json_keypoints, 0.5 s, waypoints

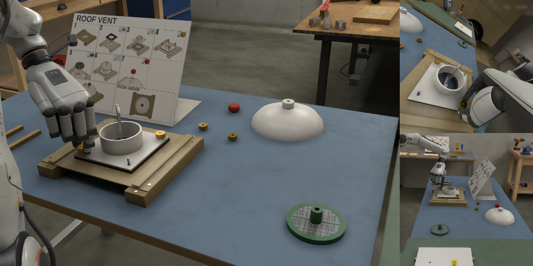R 505 291 70, 0 0 -100, -29 -96 0, 10, tips 23 44 176, 22 89 178, 9 63 99, -14 59 88, -31 58 79. Base. Camera -95 -347 526, 78 42 -47, 46 -89 -4
{"arm": {"points": [504.8, 290.6, 190.4, 509.3, 305.4, 70.5, 500.5, 276.4, 70.4], "thumb": [22.9, 44.2, 176.3], "index": [21.8, 88.7, 178.3], "middle": [9.2, 63.0, 98.8], "ring": [-14.1, 59.4, 88.2], "little": [-31.0, 57.8, 79.2]}, "base": [0.0, 0.0, 0.000]}

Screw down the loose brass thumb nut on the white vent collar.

{"arm": {"points": [505.0, 290.5, 190.5, 508.1, 300.5, 70.5, 502.3, 281.3, 70.4], "thumb": [3.9, 52.7, 176.1], "index": [39.4, 80.8, 178.2], "middle": [9.2, 62.9, 97.9], "ring": [-14.1, 59.4, 88.4], "little": [-30.6, 57.8, 79.1]}, "base": [0.2, 0.0, 0.000]}
